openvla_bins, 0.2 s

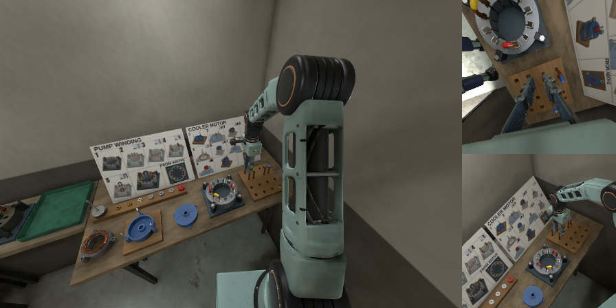R 88 70 791, -1 75 66, -28 -64 72, 25. Base. Camera 696, 0 -74 -67

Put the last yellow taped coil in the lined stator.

143 121 140 128 117 117 46 128 128 128
